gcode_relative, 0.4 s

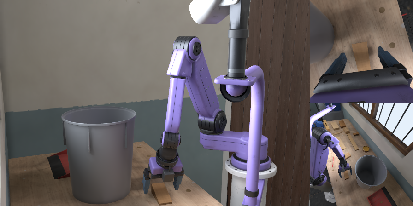R 265 140 35, 27 -35 -90, -79 -61 0, 94. Camera -112 1136 548, 36 -91 -21, -93 -37 0

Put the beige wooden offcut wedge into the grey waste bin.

G91 G1 X4.2 Y-5.1 Z-14.3 A0.1 B0.1 C0.0 S54.0
